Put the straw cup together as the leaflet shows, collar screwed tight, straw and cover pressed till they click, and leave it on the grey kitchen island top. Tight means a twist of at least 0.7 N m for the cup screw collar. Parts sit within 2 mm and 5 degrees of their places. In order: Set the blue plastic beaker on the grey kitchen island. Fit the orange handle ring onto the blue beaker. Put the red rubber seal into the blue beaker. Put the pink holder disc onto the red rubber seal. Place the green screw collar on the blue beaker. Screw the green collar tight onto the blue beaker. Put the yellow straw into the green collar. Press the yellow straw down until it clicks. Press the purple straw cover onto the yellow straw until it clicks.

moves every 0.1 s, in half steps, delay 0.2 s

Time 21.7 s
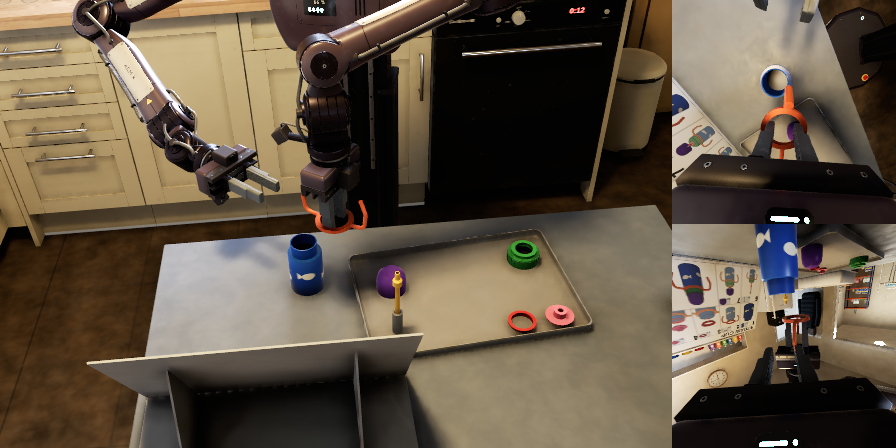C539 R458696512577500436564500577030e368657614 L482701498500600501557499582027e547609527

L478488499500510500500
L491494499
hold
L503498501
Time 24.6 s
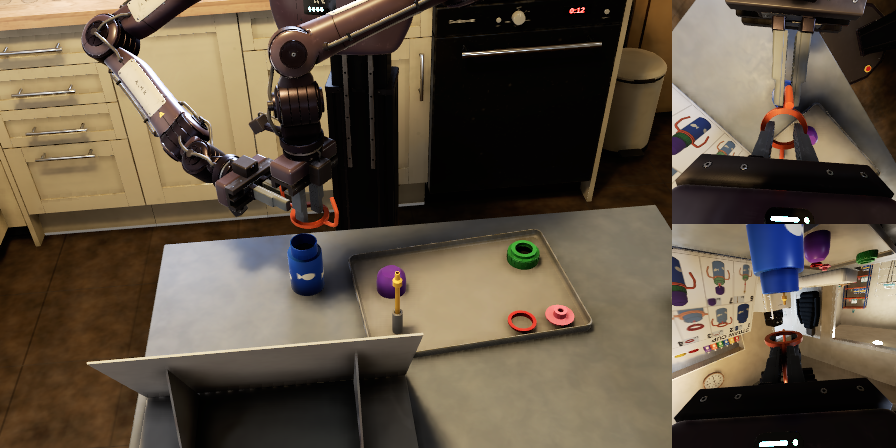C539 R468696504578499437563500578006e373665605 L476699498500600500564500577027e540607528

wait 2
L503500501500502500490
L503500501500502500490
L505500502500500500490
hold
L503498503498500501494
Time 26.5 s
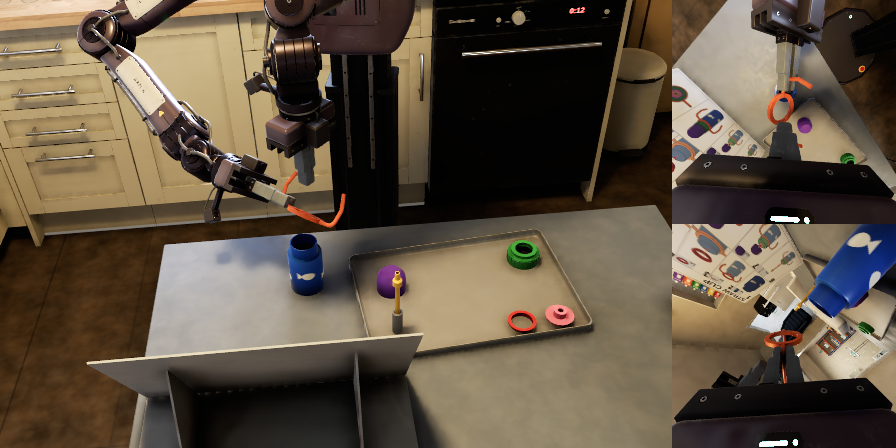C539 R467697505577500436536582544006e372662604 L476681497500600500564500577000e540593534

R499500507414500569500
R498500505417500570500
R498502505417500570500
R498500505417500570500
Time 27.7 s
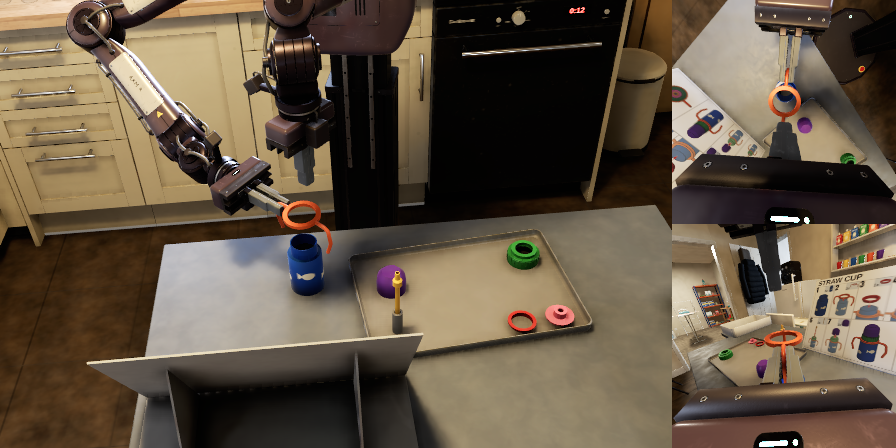C539 R465704507577507436436501423006e370655599 L476681497500600500564500577000e540593534

R501534502509500511500
R503520501505500507500
hold
hold
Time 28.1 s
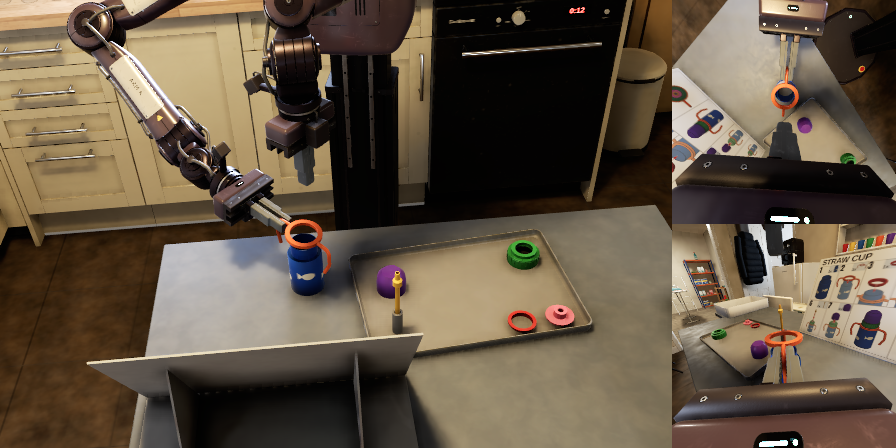C539 R465712507576517437436500423006e371656597 L476681497500600500564500577000e540593534

hold
hold
R503502503 L513504499500496500500
R503506503501500502500 L523510497500492500500
R503510503 L538520493500484500500
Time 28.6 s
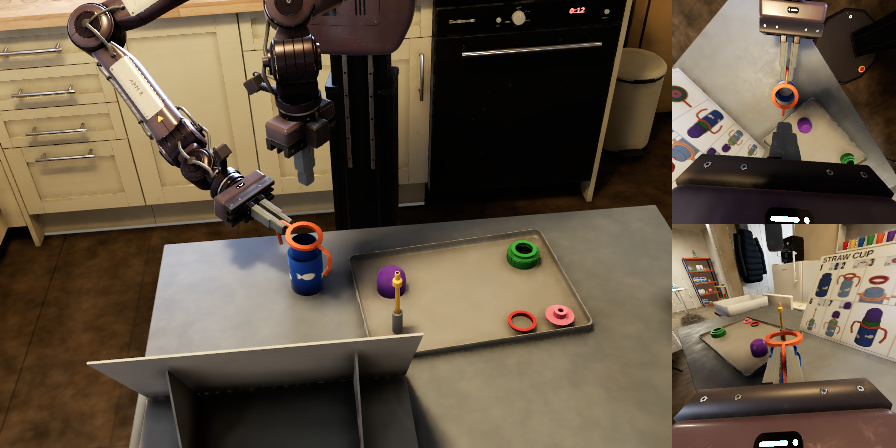C539 R465712507576517437436500423006e371656597 L477681497500600500563500577000e541593534

R502512504503500501500 L554528488500476500500
R500510504 L571536483500470500500
R498504505 L581542481500464500500
R496500506 L587544479500460500500
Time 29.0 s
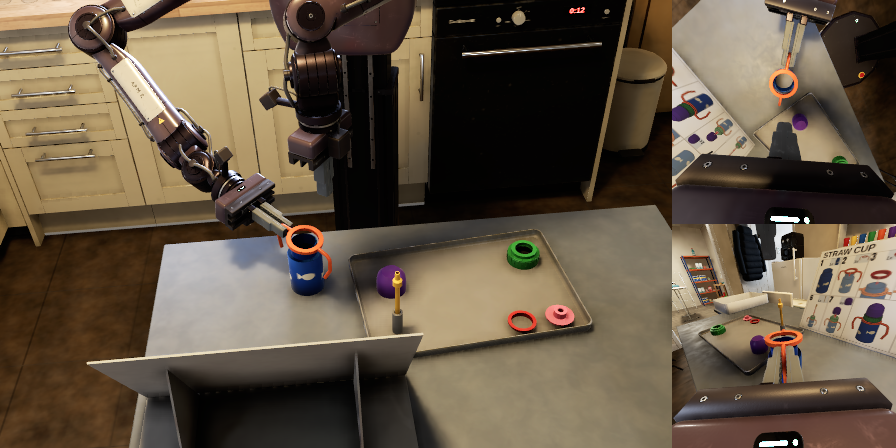C539 R465715507576518437436500423006e371657597 L488687494500600500549500587000e550597531

R496500506 L587546479498460501500e558526498
R498502505496500495500 L588548478498460501500e552524500
R498506505492500490500 L588546478500460500500
R500508504488500488500 L587546479500460500500
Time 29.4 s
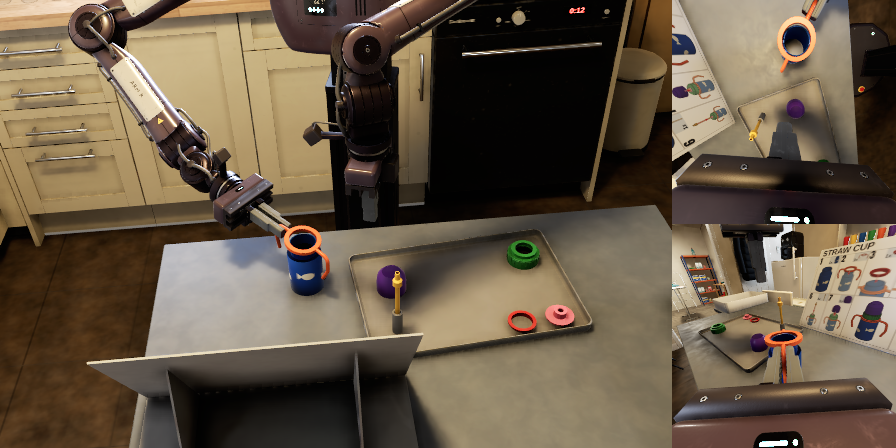C539 R464716508576517437436500423006e371657598 L506698489500600500520500598000e564603531

R501510502488500488500 L588546478500460500500
R503512501489500489500 L588546478500460500500
R501514502492500490500 L587546479500460500500
R501516502 L587546479500460500500
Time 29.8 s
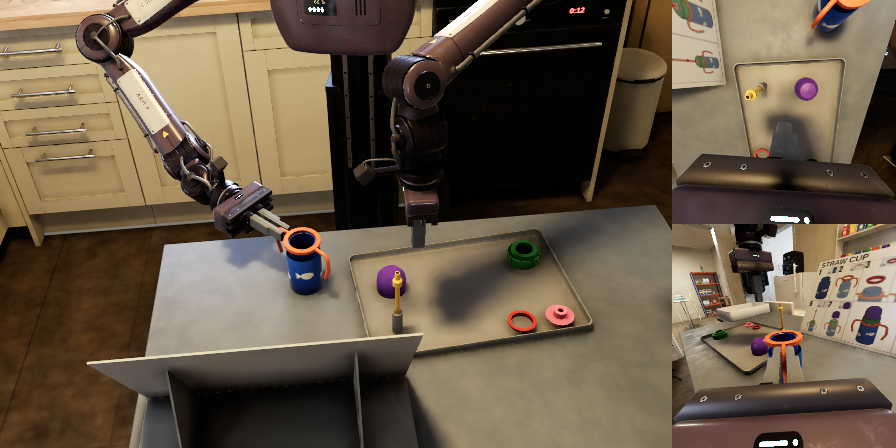C539 R464718508577505436436500423006e374663597 L526708484500600500489500599000e575610532

R501518502 L587546479500460500500
R501514502 L586548477497460499500
R501510502 L586548477497460499500
L583546480500462500500
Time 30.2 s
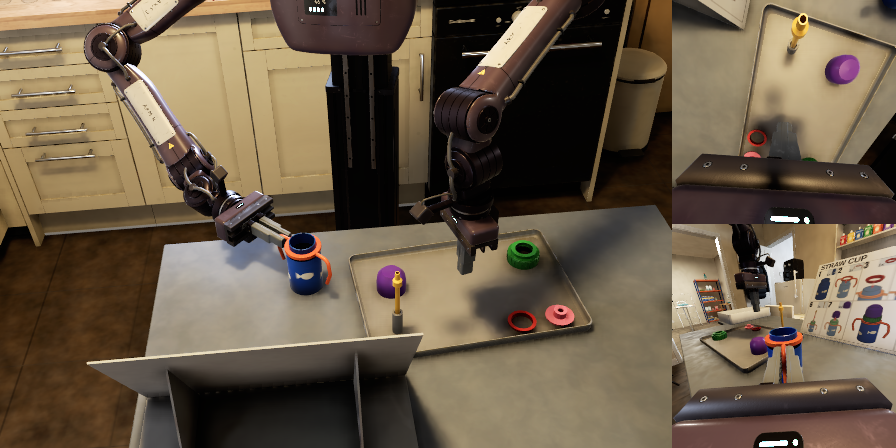C539 R464722508577502436436500423006e376666597 L545719478500600500459500591000e584618534

L575544482500466500500
L561538485500472500500
L546530490500478500500
L526520494497486499500
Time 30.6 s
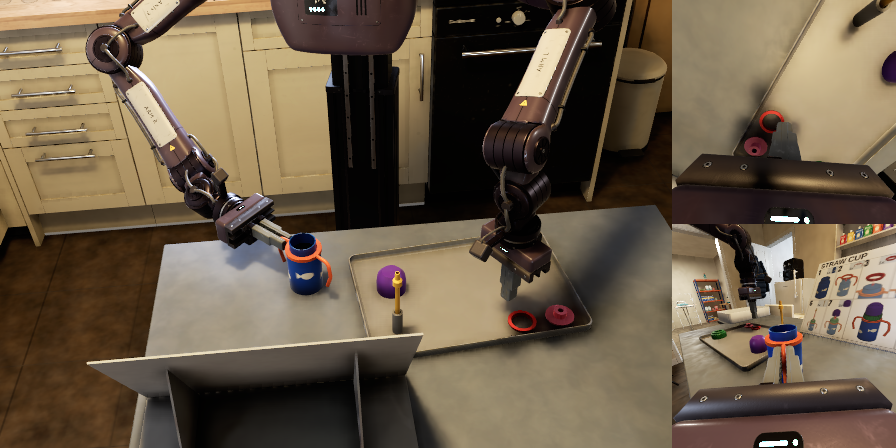C539 R464723508577502436436500423006e377667597 L561729474500600501437499578000e587625535

L513514499497494499500
hold
L501500502500500500500
hold
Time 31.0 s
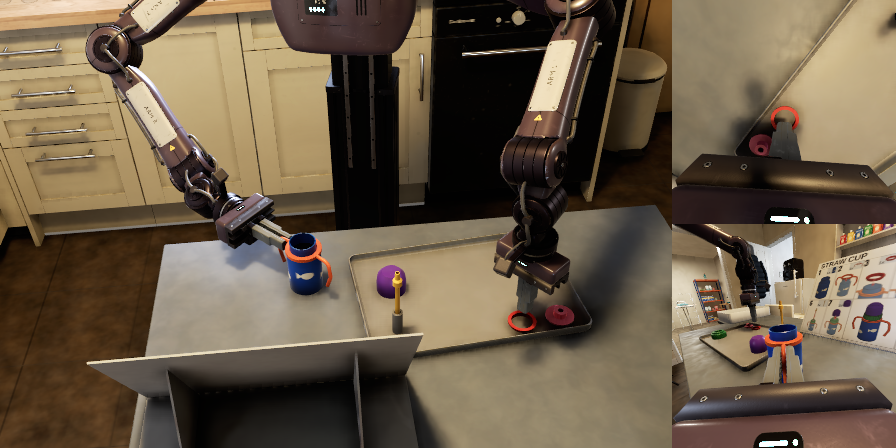C539 R464723508577502436436500423006e377667597 L565733473500600500432500573000e587627535

hold
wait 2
R499500503 L497498503
hold
L497498503
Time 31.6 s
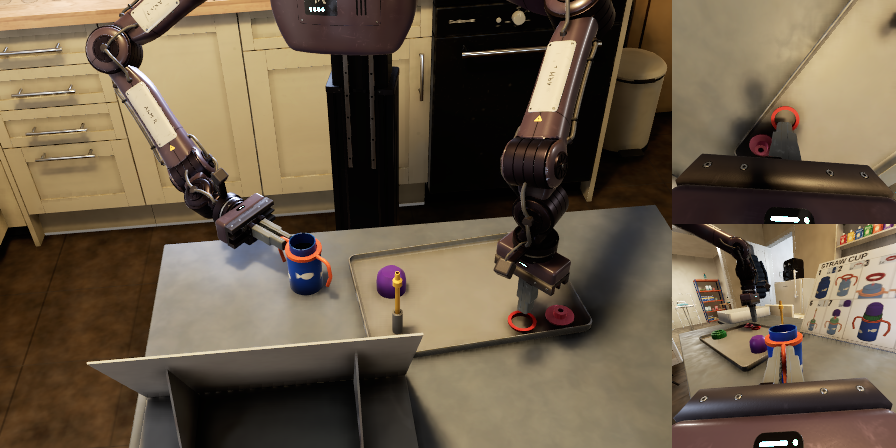C539 R464723508577502436436500423006e377667597 L565733473500600500432500573000e587627535

R499500503500500500500
hold
hold
R499498503500500500540
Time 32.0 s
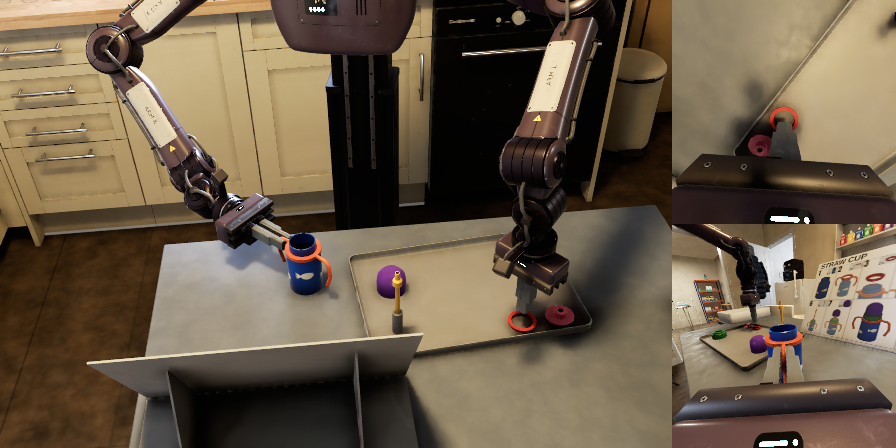C539 R464723509577501436436500423006e377667597 L565733473500600500432500573000e587627535

R499498503500500500540
R498498501500500500540
R500498500500500500540
R501498502500500500540
R501498502500500500540
R499500503500500500540
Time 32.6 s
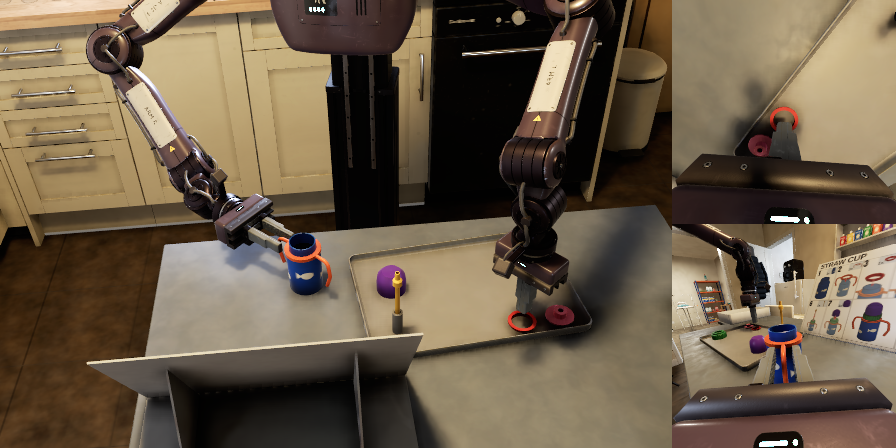C539 R464723508577501436436500423037e377667597 L565733473500600500432500573000e587627535

R499500503500500500532
hold
hold
R504500498
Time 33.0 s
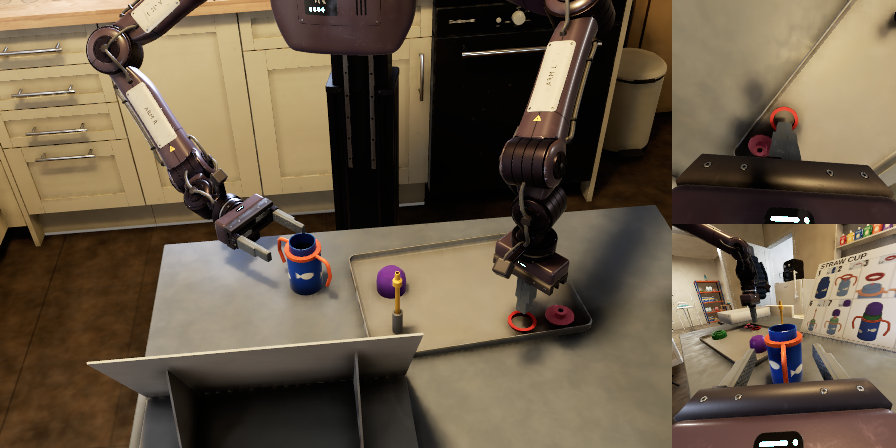C539 R463723508577501436436500423084e377667597 L565733473500600500432500573000e587627535

R508502494501500502500
R515508489502500504500 L501504502
R523514484502500506500 L500514504
R529516477504502505500 L500524504
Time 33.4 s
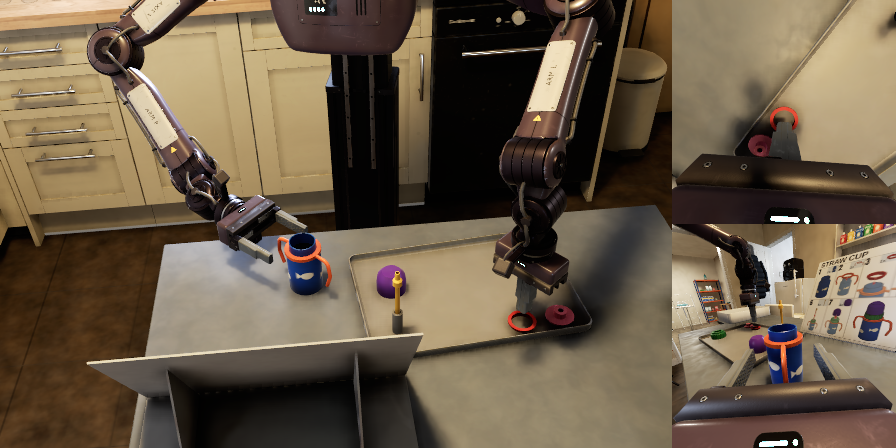C539 R465724507577503437437500423084e378668595 L565733473500600500432500573000e587628535

R531516476504502505500 L499532503
R528516479504500505482 L500530504500500500516
R520510485 L500520504
R510506494501500502500 L502508504
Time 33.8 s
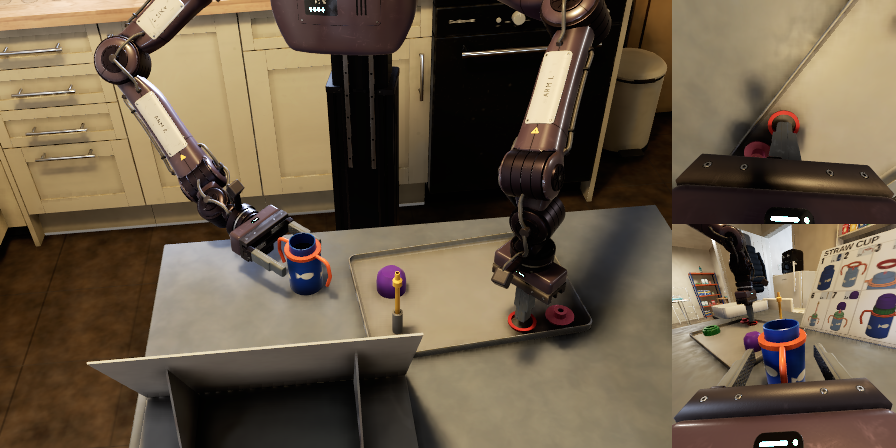C539 R472728502577507436436500423084e382671590 L565740473500600500432500573000e585631534

R503502501501500502500 L499500503
hold
hold
R499498503500500500460
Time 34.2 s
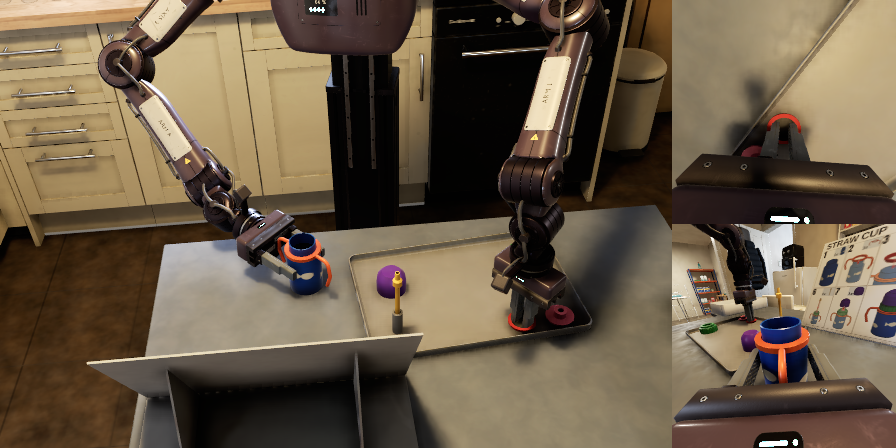C539 R473729500577509436436500423066e383671589 L565741473500600500432500573013e585632534

R501498502500500500460
R501498502500500500490
R499498503500500500490
R499498503500500500490
hold
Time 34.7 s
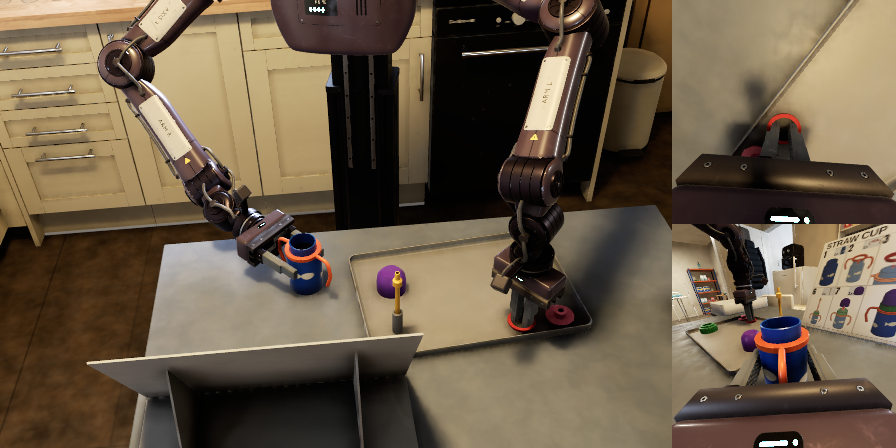C539 R473729500577509436436500423061e383671589 L565741473500600500432500573013e585632534

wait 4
L499488503
L499476503
L492464506
L480456509
L461450514
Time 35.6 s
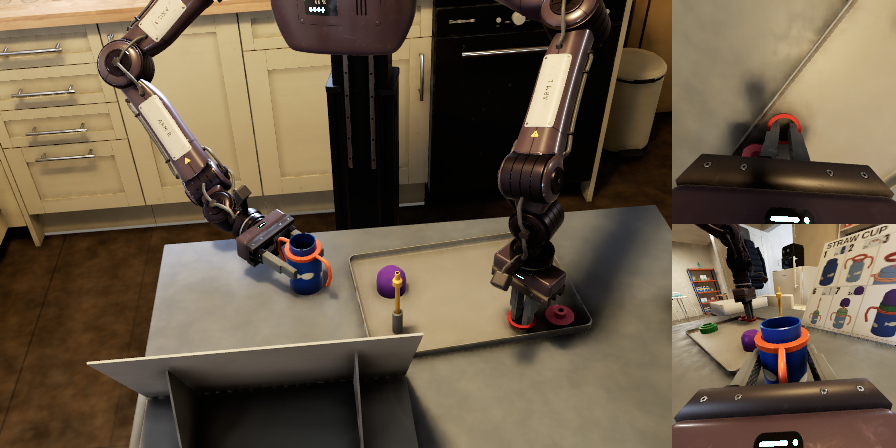C539 R473729500577509436436500423061e383671589 L565738473500600500432500573013e586630535

L446450521
L430458525500498500500e486478493
Re502498490 L415468529e474482485
L407472531
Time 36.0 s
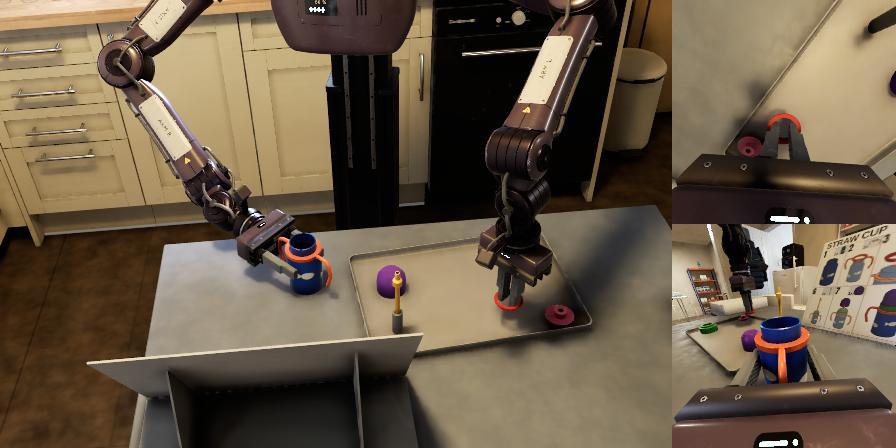C539 R473729500577509436436500423061e383671589 L555728476500600500432500573013e587624535

L407472531
L407474532500498500500
L407474532
L407474532e448492479
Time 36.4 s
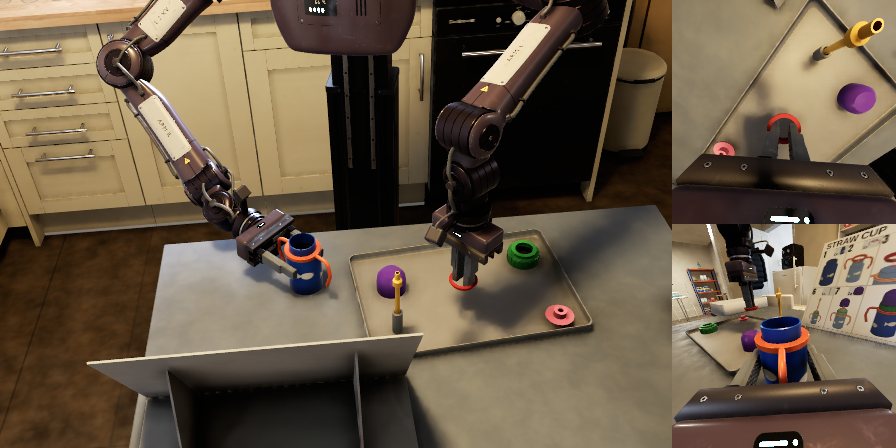C539 R473729500577509436436500423061e383671588 L535722482500600500431500573013e581622532

L407474532e441488479
L407474531500498500500e438490481
L407474531e428480483
L407474531e429478486
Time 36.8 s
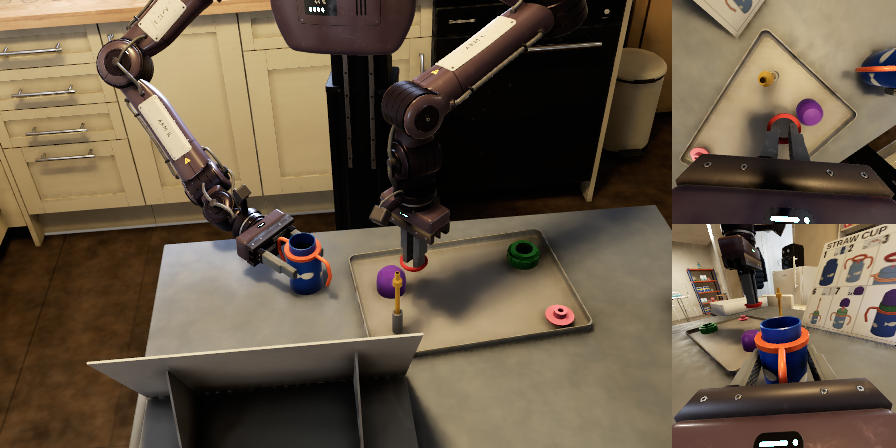C539 R473729500577509436436500423061e383671588 L514716489500600499431501572013e569620528

L409474532e428488489
R501498502 L409474532501498502500e426482494
L411474531e419478499
L417480529e425488501
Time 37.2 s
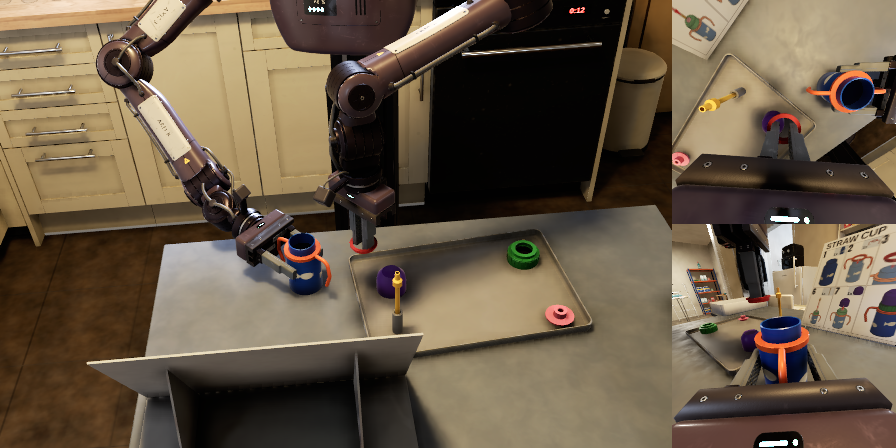C539 R473729500577509436436500423061e383671588 L493711495500600500430501571013e554615526

L427490527500500500500
L444502521
L461512514
L479520507
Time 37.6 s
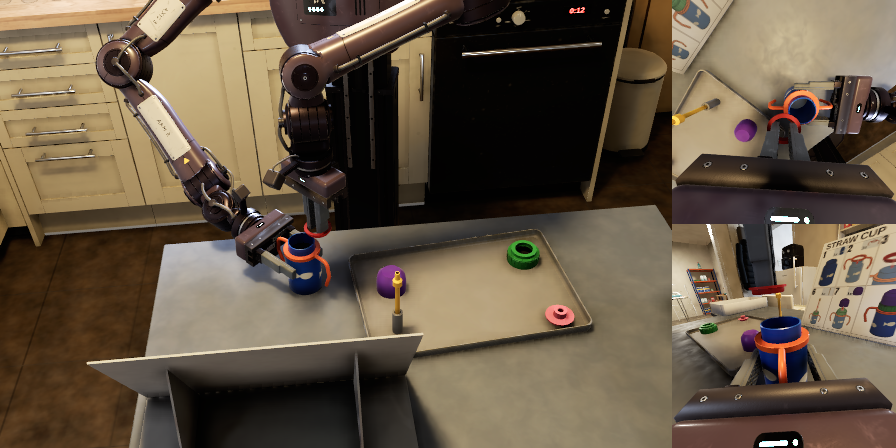C539 R473729500577509436436500423061e383670588 L475708501500600500429500571013e540614526

L493524503
L502518504
L502510504
hold
